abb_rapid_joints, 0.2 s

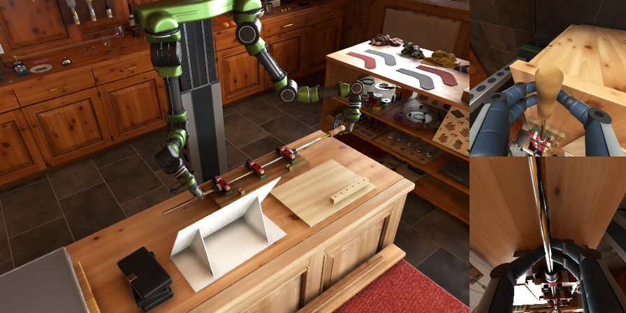R joints 34 -4 113 37 -82 158, 441 -328 920, 0 38 -92, -100 0 0, 5, tips 0 -11 144, 12 12 147, -12 11 145. L joints 47 26 74 29 -98 149, 446 526 916, -32 -41 -85, 94 -2 -34, 22, tips 0 19 144, 12 -20 145, -12 -20 145. Torso joints 690. Base. Camera 1543 -829 1967, -69 43 -58, 57 82 -6
T_ROB_R: MoveAbsJ [33.8,-4.2,112.6,37.2,-82.4,158.4], vmax, fine, tool0;
T_ROB_R: g_MoveTo 5.3;
T_ROB_R: Set_thumb [0.0,-11.1,143.7];
T_ROB_R: Set_index [11.5,11.5,146.7];
T_ROB_R: Set_middle [-11.5,11.2,145.3];
T_ROB_L: MoveAbsJ [47.2,26.0,73.8,29.4,-98.2,149.3], vmax, fine, tool0;
T_ROB_L: g_MoveTo 21.9;
T_ROB_L: Set_thumb [0.0,18.9,144.3];
T_ROB_L: Set_index [11.5,-20.3,145.2];
T_ROB_L: Set_middle [-11.5,-20.0,145.2];
Set_torso [689.9];
Set_base [0.0,0.0,0.0];

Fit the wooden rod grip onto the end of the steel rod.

T_ROB_R: MoveAbsJ [33.8,-4.2,112.8,37.1,-82.4,158.5], vmax, fine, tool0;
T_ROB_R: g_MoveTo 0.0;
T_ROB_R: Set_thumb [0.0,24.0,120.2];
T_ROB_R: Set_index [11.5,-22.4,126.7];
T_ROB_R: Set_middle [-11.5,-17.3,128.8];
T_ROB_L: MoveAbsJ [46.2,24.3,76.6,29.4,-98.7,150.6], vmax, fine, tool0;
T_ROB_L: g_MoveTo 6.8;
T_ROB_L: Set_thumb [0.0,-14.3,126.7];
T_ROB_L: Set_index [11.5,11.6,129.1];
T_ROB_L: Set_middle [-11.5,12.2,128.4];
Set_base [0.1,0.1,0.0];
